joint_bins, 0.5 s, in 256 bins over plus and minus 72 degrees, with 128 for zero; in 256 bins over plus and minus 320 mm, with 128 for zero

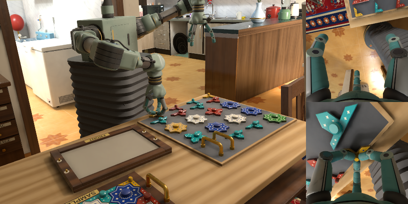R joints 88 35 -110 125 -130 88 82, 378 -137 19, 0 0 -100, -97 26 0, 9, tips 0 -14 131, 11 6 132, -10 5 131. L joints 119 50 -95 112 -108 122 -68, 420 244 299, 0 0 -100, 0 -100 0, 142, tips 0 82 147, 71 -41 147, -71 -41 147. Torso joints 340. Base. Camera 1006 -1123 507, -51 79 -34, 85 53 -6

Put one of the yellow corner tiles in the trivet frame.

138 137 127 134 136 128 115 0 128 128 128 128 128 128 127 128 128 128 128 128 128 128 128 128 255 128 128 128 128 128 128 128 128 128 128 128 128 128
